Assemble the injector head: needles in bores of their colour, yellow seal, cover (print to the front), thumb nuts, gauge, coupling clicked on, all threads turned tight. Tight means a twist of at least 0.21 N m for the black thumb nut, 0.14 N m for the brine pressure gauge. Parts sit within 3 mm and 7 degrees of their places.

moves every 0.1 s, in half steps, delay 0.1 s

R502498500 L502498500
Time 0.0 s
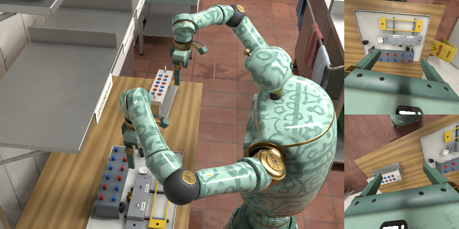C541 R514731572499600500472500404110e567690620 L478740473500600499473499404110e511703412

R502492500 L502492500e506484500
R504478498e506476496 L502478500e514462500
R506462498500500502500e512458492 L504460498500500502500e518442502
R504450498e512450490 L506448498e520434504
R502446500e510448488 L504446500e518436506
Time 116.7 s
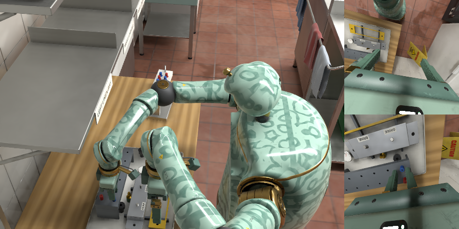C541 R456779462499600501488501401022e497712521 L497721412500600499490499401110e529669347

R502512500500498500500
R502524498
R500526498
R500522500
R500514502
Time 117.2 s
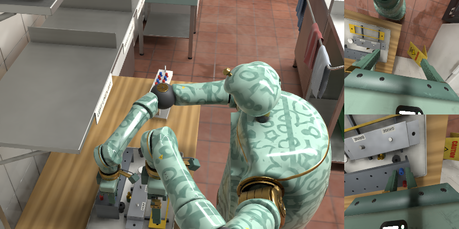C541 R456785462499600501489501401022e498716520 L497721412500600499490499401110e529669347

hold
hold
R502498500500500500487
hold
hold
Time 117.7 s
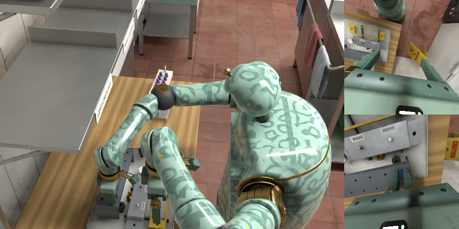C541 R456785462499600501489501401012e498716520 L497721412500600499490499401110e529669347

R500500500
R500496500
R502472500
R502446500
R502428500
R502420500
R506426508
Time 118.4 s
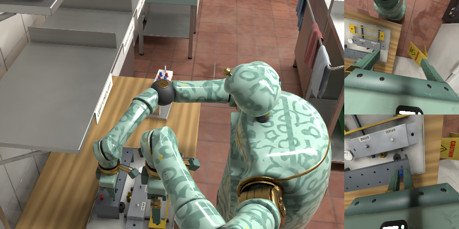C541 R456773462499600501489501401012e498708521 L497721412500600499490499401110e529669347

R510442524
R517468554
R527488582
R533498598
R533498602
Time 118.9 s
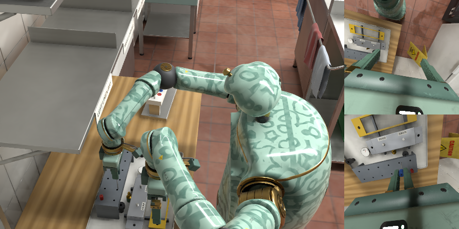C541 R460763476499600501489501401012e500701540 L497721412500600500490500401110e529669347

R533498602
R533498602
R533500602
R533500602
R533498602
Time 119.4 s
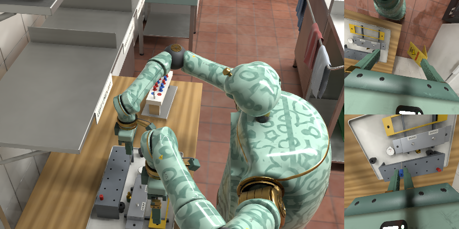C541 R469762503499600500489500401012e512700566 L497721412500600500490500401110e529669347

R533494602
R533492602502502498500
R533492602502504498500
R533492602500504498500
R533490602500504498500
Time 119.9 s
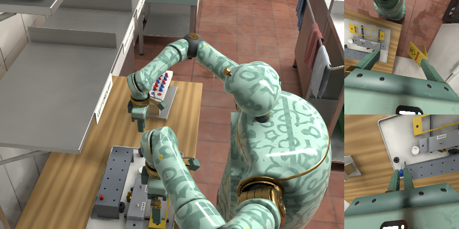C541 R478760531499600501487501401012e531701586 L497721412500600500490500401110e529669347

R533490602
R531490602502504500500
R531490602502504500500
R531490602502504498500
R531490602500504498500
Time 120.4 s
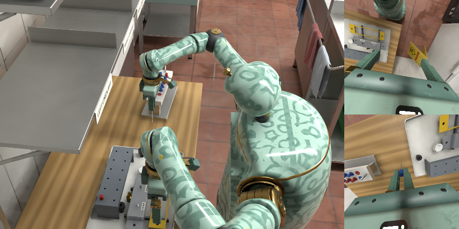C541 R487757559500600501484501401012e552705597 L497721412500600500490500401110e529669347

R531490602500504500500
R531490602502504500500
R529490602502504500500
R511490602
R489490600502504498500
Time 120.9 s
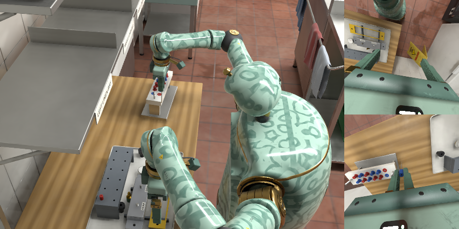C541 R495755584500600501481501402012e566708600 L497721412500600500490500401110e529669347

R459494584
R439500561
R452514535
R474526516502500502500
R490520506
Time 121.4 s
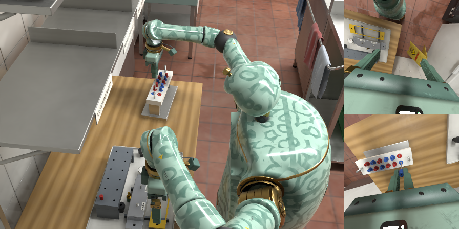C541 R486755603502600501479501402012e558707599 L497721412500600499490499401110e529669347

R498506502
hold
hold
hold
R500506500
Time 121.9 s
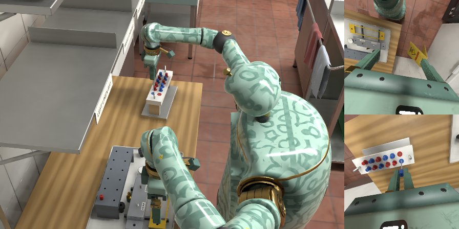C541 R485757604501600501479501402012e557708599 L497721412500600499490499401110e529669347

R498512502
R498516502
R500516500
R502518500
R502520500
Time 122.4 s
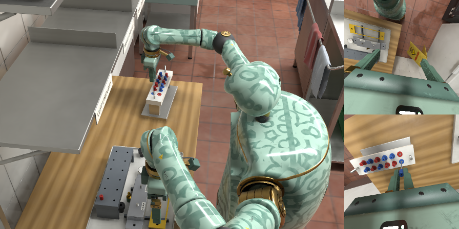C541 R485761604501600501479502402012e557709599 L497721412500600499490499401110e529669347

R502530500
R500540500500500502500
R500546500e502504502
R502548500
R500544500
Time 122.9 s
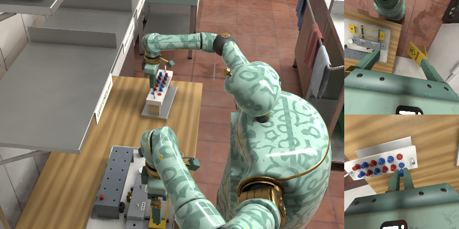C541 R485772605500600501479501402012e557711599 L497721412500600499490499401110e529669347

R500538500
R502522500
R502506500
hold
hold
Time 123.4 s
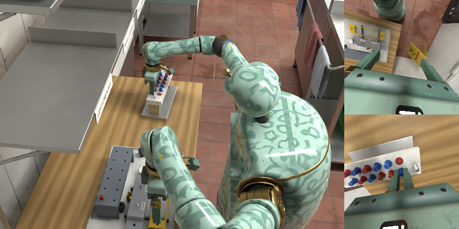C541 R485778605500600501479501402012e557713599 L497721412500600499490499401110e529669347

R500500500500500500506
hold
hold
hold
R502484498
R502456498
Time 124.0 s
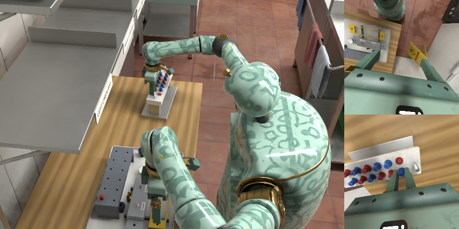C541 R485778605500600501479501402018e557713599 L497721412500600499490499401110e529669347

R498442480500500500503
R491450450
R483468422
R479488404
R477502396500498498500
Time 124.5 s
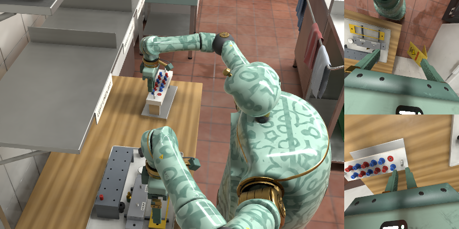C541 R482767592499600502479502402021e554709598 L497721412500600499490499401110e529669347

R475508394
R473508396498498500503
R473508396498498500500
R473506394500496500500
R475508396e434488461
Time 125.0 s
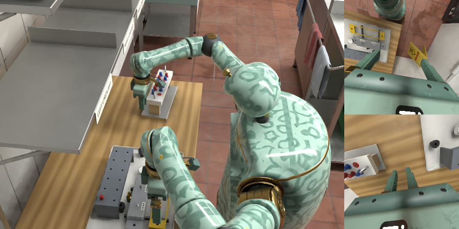C541 R475769566500600502481502402024e542708593 L497721412500600499490499401110e529669347

R473508396498498500500
R473506396498498500500
R473508394
R473508396500496500500
R473508396
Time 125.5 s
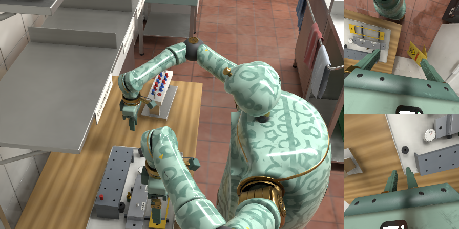C541 R467771537500600502483502402024e523706581 L497721412500600499490499401110e529669347

R473506396498498502500
R471506396498498502500
R471506396
R473508394500496500500
R471508396
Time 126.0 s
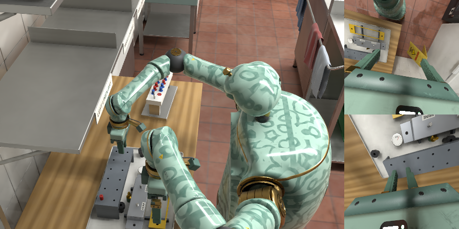C541 R458774505500600502485502401024e505707555 L497721412500600499490499401110e529669347

R471506396498498502500
R471506394498498502500
R471506396500496502500
R471508396
R473512410498498502500
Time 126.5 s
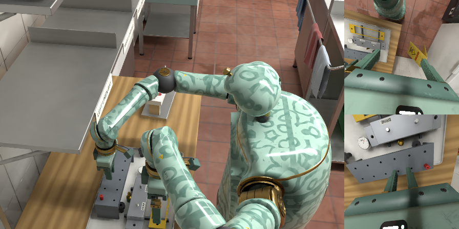C541 R451776479500600502488502401024e498710532 L497721412500600499490499401110e529669347

R475516432498498502500
R480514462
R490506486
hold
hold
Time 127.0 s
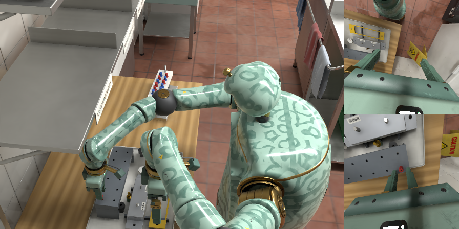C541 R445779463500600501489501401024e498715511 L497721412500600499490499401110e529669347

hold
R498512502
R498524504
R500528504
R500524502
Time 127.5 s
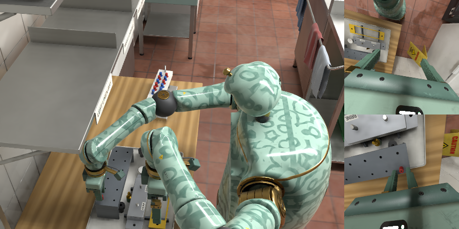C541 R445782463500600501489501401024e498717511 L497721412500600499490499401110e529669347

R502514500
hold
hold
hold
R500498500500500502485
hold
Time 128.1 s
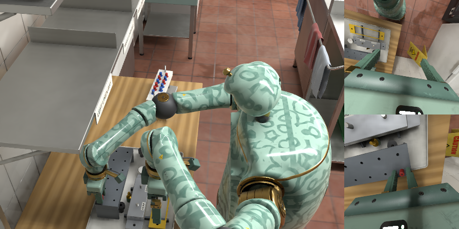C541 R445785463500600501489501401024e498719512 L497721412500600499490499401110e529669347

hold
hold
R500484500
R502460500
R502438500
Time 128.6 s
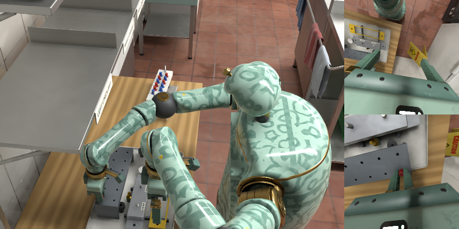C541 R445783463499600501489501401012e498716512 L497721412500600499490499401110e529669347

R502422500
R504422504
R508434514e498456518
R518456536500500498500e499462550
R529478566
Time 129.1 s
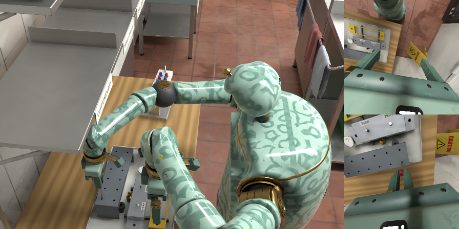C541 R446766465499600501489501401012e498707515 L497721412500600499490499401110e529669347

R537494586
R541498596
R543498598
R543500598
R543500598
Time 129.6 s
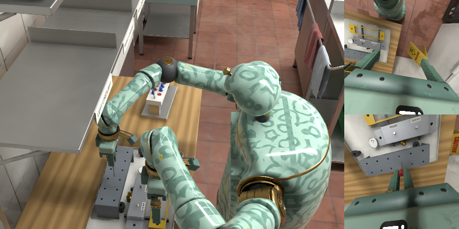C541 R455762487498600500489500401012e501702543 L497721412500600500490500401110e529669347

R543500598
R543500598
R543500598
R541498598
R541498598
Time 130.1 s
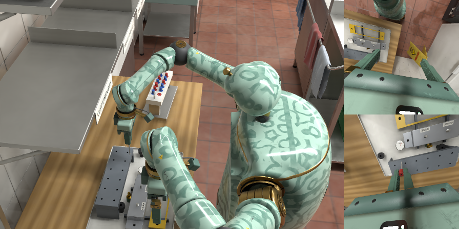C541 R468762516499600501489500401012e517701573 L497721412500600500490500401110e529669347

R541498598
R541496598500502500500
R539492598
R537490598502504498500
R537488598502504498500
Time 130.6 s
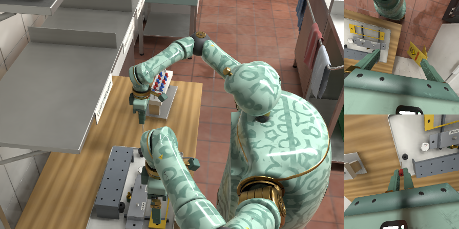C541 R478761540499600500488500401012e533703588 L497721412500600500490500401110e529669347

R537488598502504498500
R537488600500504498500
R537486600500506500500
R537486600502506500500
R537486598502504498500
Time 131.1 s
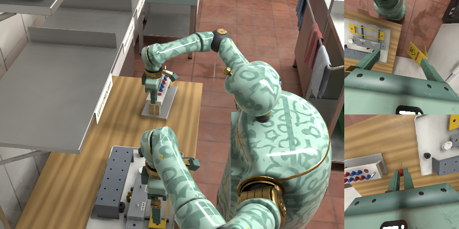C541 R489757569499600500483500401012e558706599 L497721412500600499490500401110e529669347

R533486598502504498500
R529486600502504500500
R513488596500504500500
R485492586
R471504564
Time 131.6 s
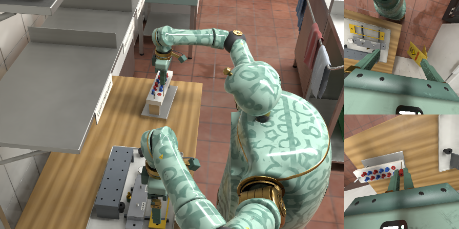C541 R496753593500600500480500402012e568709600 L498721412500600499490499401110e529669347

R478522536
R488524516
hold
R500502500
hold
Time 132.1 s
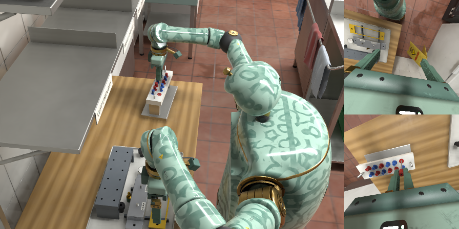C541 R492757603501600501480501402012e564709600 L497721412500600499490499401110e529669347

R500500500502502500500
hold
hold
R500506500
R498512500
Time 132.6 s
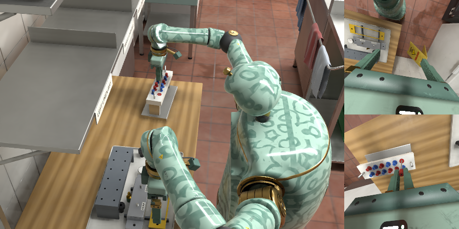C541 R492757603501600502479502402012e564709600 L497721412500600499490499401110e529669347

R498514500
R500516500
R502518500
R502522500
R502532500500500502500
